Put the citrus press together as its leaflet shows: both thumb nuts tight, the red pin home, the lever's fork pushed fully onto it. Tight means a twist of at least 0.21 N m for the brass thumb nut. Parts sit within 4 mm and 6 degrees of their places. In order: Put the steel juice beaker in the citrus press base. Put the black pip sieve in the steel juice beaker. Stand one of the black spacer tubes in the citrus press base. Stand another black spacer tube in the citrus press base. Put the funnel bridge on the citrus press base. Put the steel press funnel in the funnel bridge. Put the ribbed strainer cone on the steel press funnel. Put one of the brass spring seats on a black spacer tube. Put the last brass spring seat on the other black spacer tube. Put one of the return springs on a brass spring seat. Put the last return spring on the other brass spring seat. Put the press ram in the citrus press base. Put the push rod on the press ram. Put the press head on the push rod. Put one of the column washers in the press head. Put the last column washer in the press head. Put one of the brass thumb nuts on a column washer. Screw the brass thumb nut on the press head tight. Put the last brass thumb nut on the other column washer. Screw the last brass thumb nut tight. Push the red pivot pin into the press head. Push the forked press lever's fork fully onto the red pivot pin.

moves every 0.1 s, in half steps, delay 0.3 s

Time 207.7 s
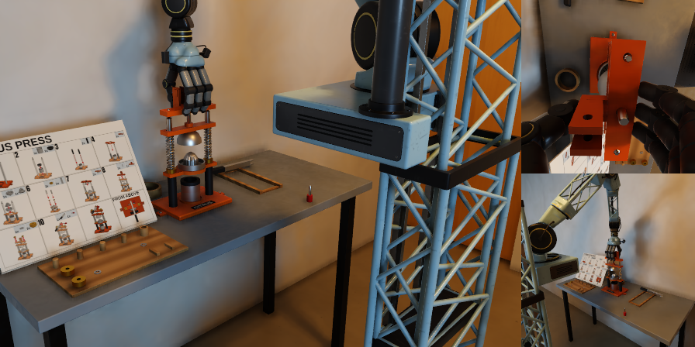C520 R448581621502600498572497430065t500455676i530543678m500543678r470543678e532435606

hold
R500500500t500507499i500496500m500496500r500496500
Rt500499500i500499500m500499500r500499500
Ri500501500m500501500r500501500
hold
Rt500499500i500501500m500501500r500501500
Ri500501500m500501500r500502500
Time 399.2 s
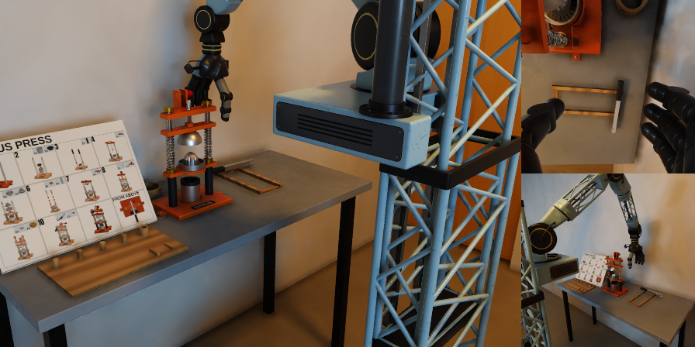C520 R463595661497600502431497572101t500432676i530556678m500556678r470557678e531441611

R524556545503502502500t500510500i500488500m500488500r500488500
R526556546t500510500i500488500m500488500r500488500
R527556544503500502500t500510500i500488500m500488500r500488500
R526556543503500502500t500511500i500488500m500488500r500488500
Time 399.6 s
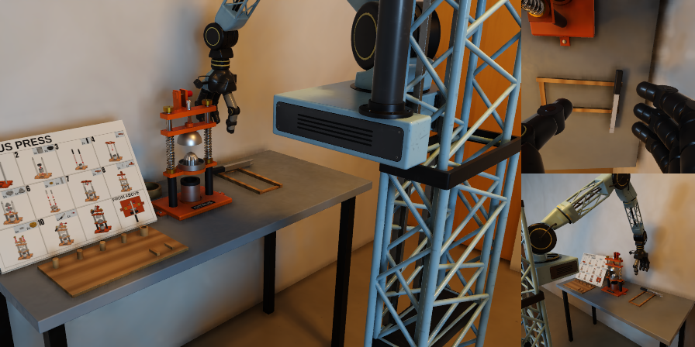C520 R469608671497600503431495573077t500442676i530542678m500542678r470544678e531450619

R524558545503502502500t500512500i500495500m500494500r500494500
R524558545t500512500i500495500m500494500r500494500
R526554543t500512500i500497500r500496500e515548531
R522548538503500502500t500512500e514544528
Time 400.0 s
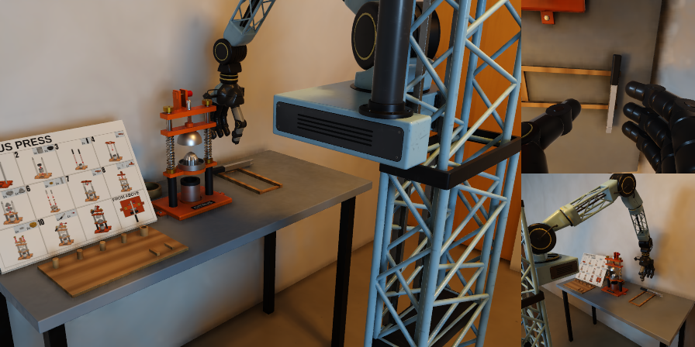C520 R474620681495600504432494573052t500454676i530528678m500529679r470530678e532460627

R519540531t500502499e510536520
R514532525t500504498i500497499m500498499r500497499e509528514
R508518513t500502500i500499500m500500499r500499500
Rt500504500i500501500
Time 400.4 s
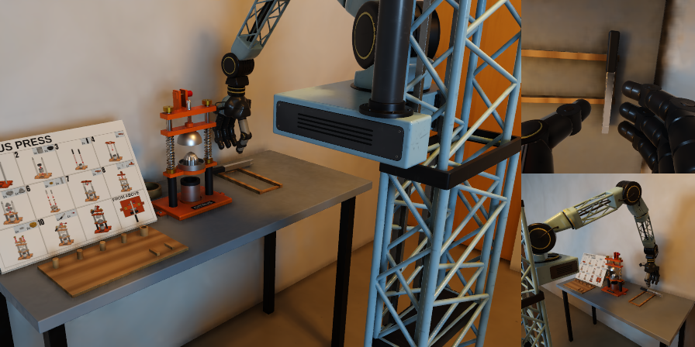C520 R479631690494600505432492573034t500467676i530525678m500524678r470525678e535471633

Rt500504501i500501500m500501500
Rt500501500
R499502502502502501500t500504499i500497499m500498500r500498499
R499518504502506501500t500502500i500501500m500500501r500500499
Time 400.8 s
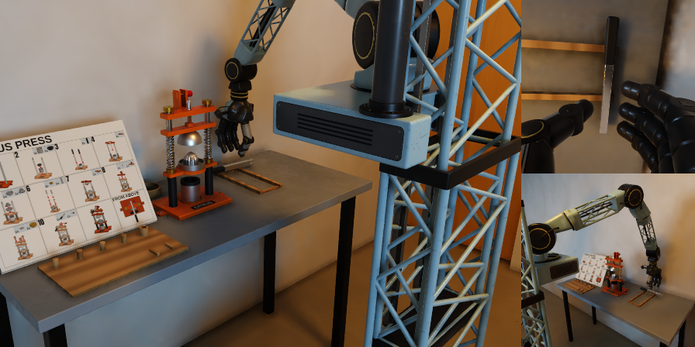C520 R481635692494600506432492573031t500470676i530524678m500524678r470524678e536476636

R499538504500508500500t500503499i500499500m500499500r500499499
R499550504t500506498i500497499m500498499r500498499
R500548503t500500501i500501501m500501500r500501501
R500538500t500499501
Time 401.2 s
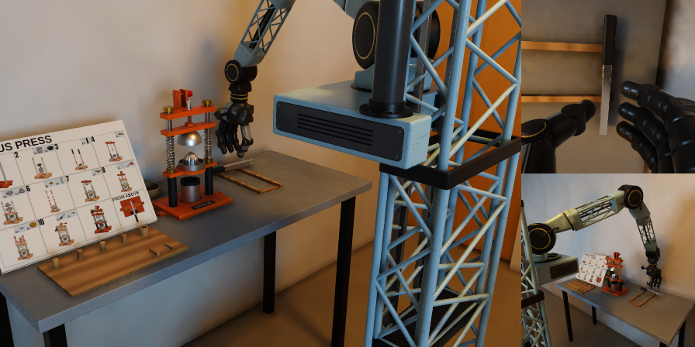C520 R481637693494600507434491575028t500473675i530524678m500524678r470523678e536476636

R500528500i500502501r500502501
R500516500
hold
hold
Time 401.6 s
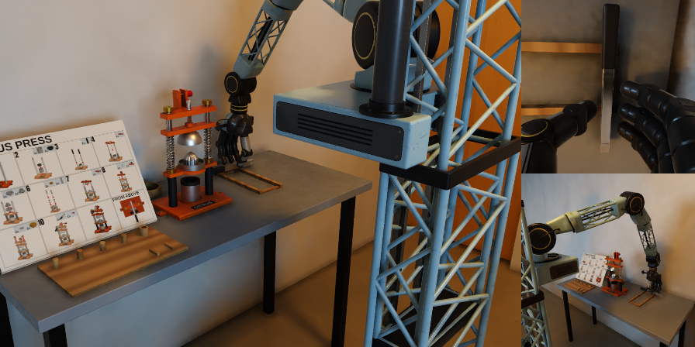C520 R481647693494600506435491576027t500474676i530524678m500524678r470524678e533484638

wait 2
Rt500503500i500496500m500497500r500496500
Rt500505500i500494500m500495500r500495500
Rr500495500
Rt500505500i500494500m500495500r500494500
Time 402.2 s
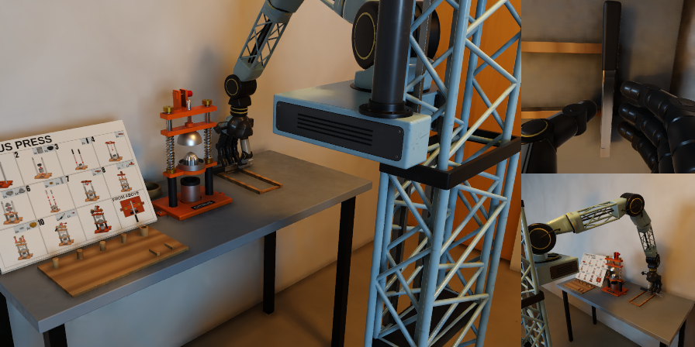C520 R481648693494600507435491576028t500473676i530524678m500524678r470524678e532486638

Rt500505500i500494500m500495500r500494500
Rt500505500i500494500m500495500r500494500
Rt500505500i500494500m500495500r500494500
Rt500499500i500499500m500495500r500499500
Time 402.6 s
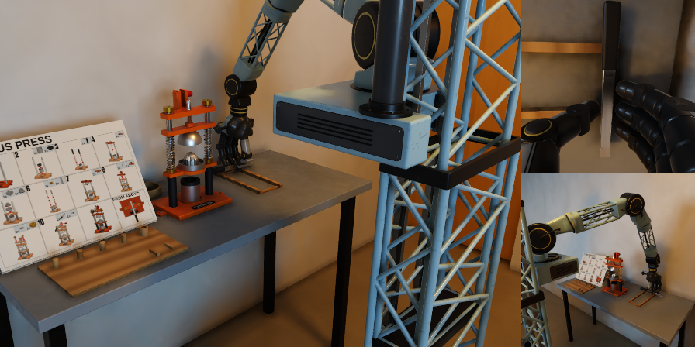C520 R481648693494600507435491576017t500479676i530517678m500519678r470518678e532486638

Rt500499500m500498500
Rt500508497i500494498m500497499r500495498
Rt500516493i500490496m500494497r500491496
Rt500521491i500488495m500491496r500489496
Rr500489496
hold
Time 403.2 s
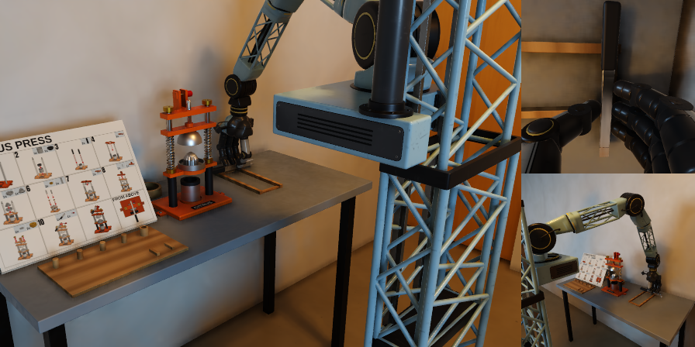C520 R481648693494600507435491576011t500480676i530514679m500514678r470514678e532486638

hold
R500478500
R500454500
R500432500
R500420497
R500406500
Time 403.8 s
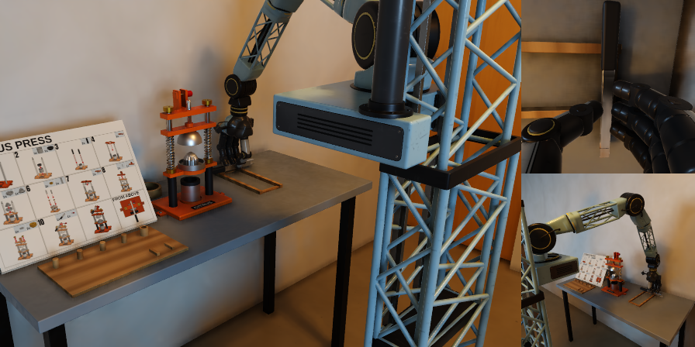C520 R481647693494600507435491576009t500482676i530513678m500513678r470513678e533485638

R501396498e529430477
R502392501e532432473
R500390500e528434471
R500390500e528436468
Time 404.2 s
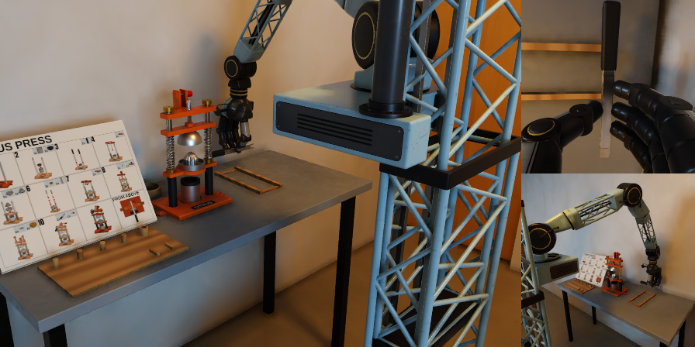C520 R481630693494600507435491576009t500482676i530513678m500513678r470513678e535472634

R501390498e526438467
R502392494498498499500e525440466
R500392490498496499500
R501394481498492499500
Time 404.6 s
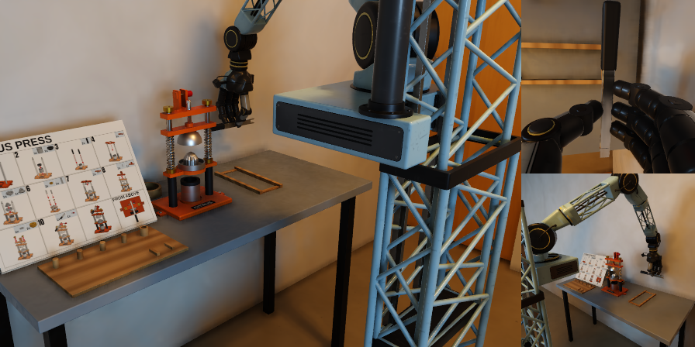C520 R481606693494600507435490576009t500482675i530513678m500513678r470513678e542457627

R502398470499488502500
R504404454499482502500
R506412440498474499500
R508432421498466499500
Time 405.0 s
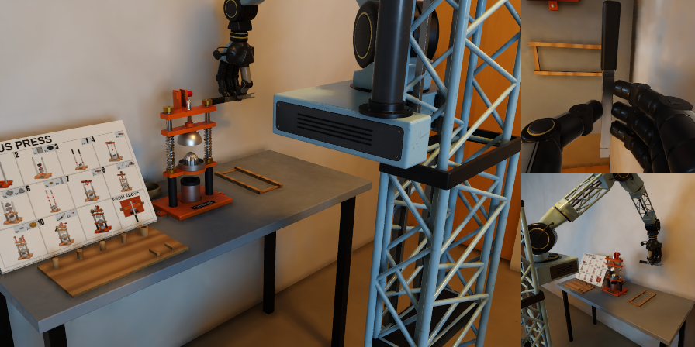C520 R481584691494600507433491574009t500482675i530513678m500513678r470513678e547443618

R507452409498462499500e541450451
R508472397498458499500
R507488394498454499500
R504498392497452500500
